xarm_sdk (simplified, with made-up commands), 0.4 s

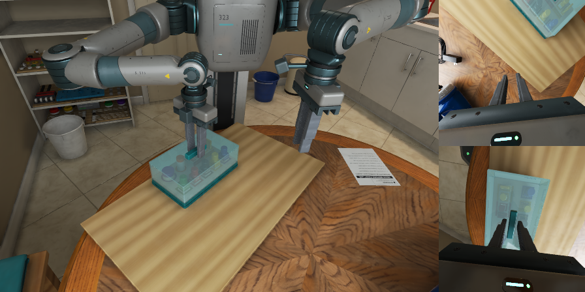R 498 -201 874, 0 0 -100, 77 64 0, 31. L 660 45 999, 0 0 -100, -100 0 0, 24. Camera 1129 -252 1382, -78 15 -61, 17 99 3
right.set_servo_cartesian([497.7, -201.2, 874.0, 180.0, -0.1, 129.5])
right.set_gripper_position(206)
left.set_servo_cartesian([660.1, 44.9, 999.1, -179.9, 0.0, -89.8])
left.set_gripper_position(157)

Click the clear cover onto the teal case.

right.set_servo_cartesian([497.3, -200.9, 874.4, 180.3, -0.1, 129.6])
right.set_gripper_position(184)
left.set_servo_cartesian([659.9, 45.2, 998.8, -179.9, 0.0, -89.8])
